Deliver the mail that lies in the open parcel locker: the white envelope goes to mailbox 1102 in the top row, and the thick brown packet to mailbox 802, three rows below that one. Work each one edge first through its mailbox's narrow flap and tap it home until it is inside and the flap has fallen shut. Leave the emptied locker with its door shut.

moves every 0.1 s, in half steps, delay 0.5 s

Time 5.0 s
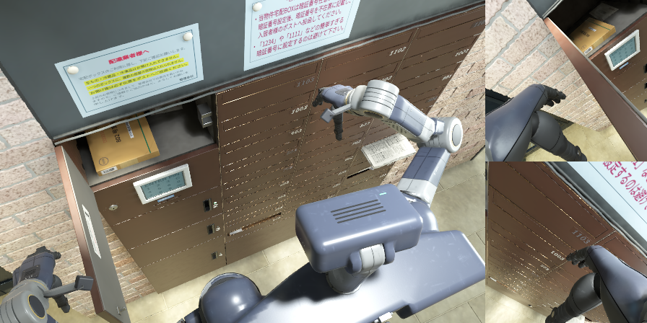C560 R559729416500600500460500592096t515488623i521606624m504606625r487607622l472604602e630727403 L407729308500600500540500409096t515512623i521394624m504394625r487393622l472396602e438742250

R501498498 L539412515530498517500t500486500i500512500m500512500r500512500l500514503
L539416517532500518500t500488500i500511500m500512500r500512500l500512501
L540438520532502518500t500490500i500512500m500512500r500512500l499506499
Re500500500 L541466524532502518500t500491500i500505500m500505500r500505500l500507499e481530530
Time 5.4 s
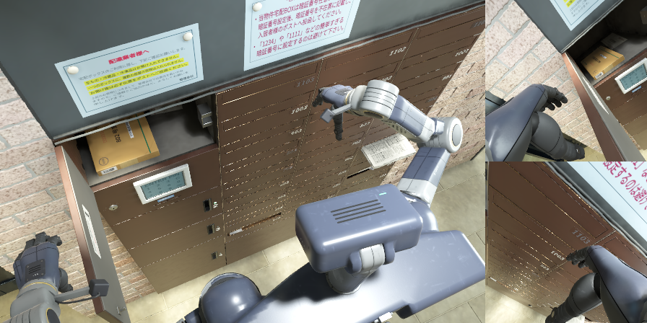C560 R559729416500600500460500592096t515488623i521606624m504606625r487607622l472604602e630727403 L414709312489597523539526412079t515500624i521407625m504406625r488406622l472404606e437738250

L543506531533502516500t500498500i500506500m500505500r500505500l500503500e478566541
L545540538531504515500t500498500m500503500r500503500l500504500e481596553
L546564542531506515500t500499500m500502500l500504500e492622564
L546576544533506516500t501488498i500506499m500503499e513642570
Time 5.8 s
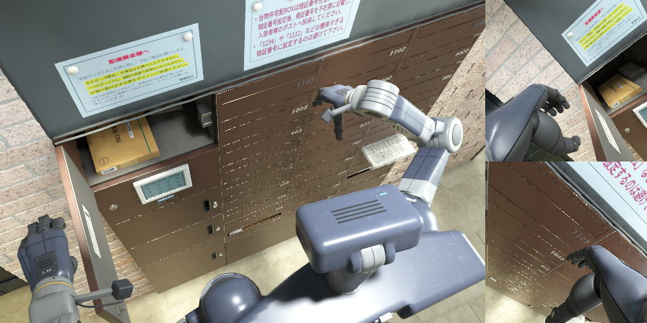C560 R559728416500600500460500592096t515488623i521606624m504606625r487607622l472604602e629726403 L421689317476586545535551421048t515484624i521421626m504421625r488421622l473419610e436733252

R502500499 L546578544531506515500t500497500i500502500m500501500
L546576542528506512500t500501500i500499500
L543572548524506509500
L537570559517506507500
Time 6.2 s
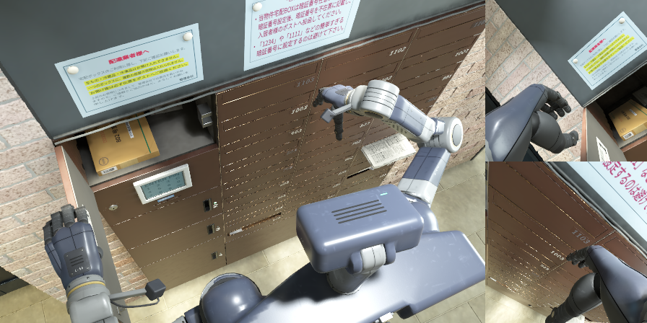C560 R559729416500600500460500592096t515488623i521606624m504606625r487607622l472604602e630726403 L431689325467568565525573436034t515478624i521430626m504429625r488429622l473424610e432746260

L528564568506506502500
L517556578497506497500
L509552584490506493500
L504550587486504492500
